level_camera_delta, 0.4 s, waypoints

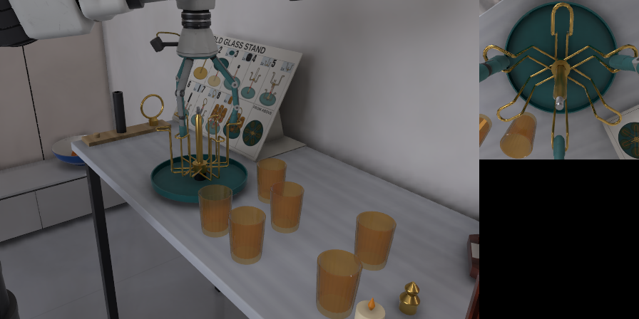R -85 330 926, 0 100 -2, 38 2 92, 131, tips 0 -72 200, 62 36 199, -62 36 200. Base. Camera 482, 0 41 91, 100 -1 0

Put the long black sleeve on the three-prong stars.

R471428531500488500461t500521500i481489500m518489500 B500500500
